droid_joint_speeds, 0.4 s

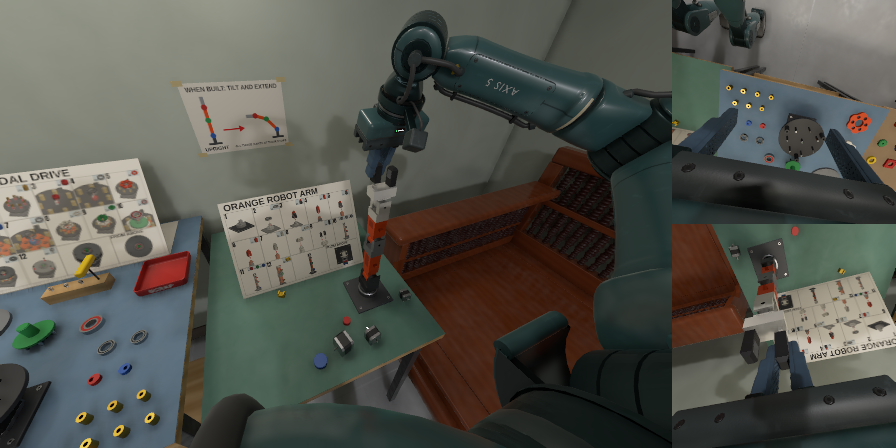R joints 114 58 -89 107 -87 94 -130, 477 -267 426, 35 -1 -94, 0 100 -1, 13. L joints 32 117 -17 127 118 -89 26, 274 393 379, 0 0 -100, 0 100 0, 110. Torso joints 382. Base. Head -22 38. Camera 109 -32 622, 73 -29 -62, -37 -93 0

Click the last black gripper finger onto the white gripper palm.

[-0.04, 0.02, -0.01, 0.04, -0.04, -0.04, 0.02, 1.00, 0.00, 0.00, 0.00, 0.00, 0.00, 0.00, 0.00, 0.00, 0.000, 0.000, 0.000, 0.000, 0.00, 0.00]
